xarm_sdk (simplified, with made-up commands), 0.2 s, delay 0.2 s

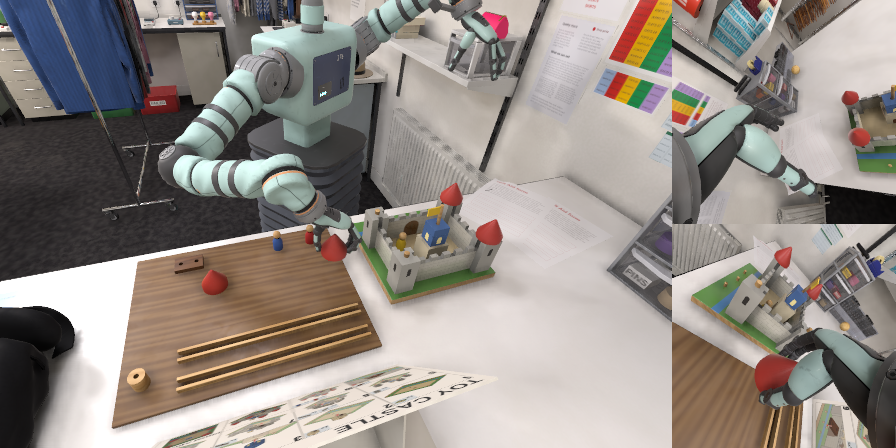R 392 -429 1080, -1 -1 -100, 75 66 -1, 49, tips 12 6 104, 18 67 105, 4 68 105. L 468 -6 1355, 0 0 -100, -100 0 0, 81, tips 13 10 103, 18 -89 104, 3 -90 105. Base. Camera 666 -845 1567, -42 64 -65, 82 58 4
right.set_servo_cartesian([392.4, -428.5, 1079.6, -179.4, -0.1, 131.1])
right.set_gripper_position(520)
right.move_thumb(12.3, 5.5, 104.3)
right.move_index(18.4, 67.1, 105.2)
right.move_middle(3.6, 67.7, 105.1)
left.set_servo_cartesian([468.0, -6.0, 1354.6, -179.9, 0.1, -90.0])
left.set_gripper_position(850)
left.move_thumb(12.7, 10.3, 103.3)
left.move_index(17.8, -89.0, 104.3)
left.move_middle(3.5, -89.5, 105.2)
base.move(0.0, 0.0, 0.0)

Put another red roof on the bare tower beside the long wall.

right.set_servo_cartesian([473.3, -378.7, 1107.4, -179.8, 0.2, 139.6])
right.set_gripper_position(362)
right.move_thumb(14.1, 17.5, 104.3)
right.move_index(18.0, 59.1, 104.3)
right.move_middle(3.7, 63.7, 104.3)
left.set_servo_cartesian([468.3, -5.9, 1354.2, -179.9, 0.0, -90.0])
base.move(0.1, -0.1, 0.0)
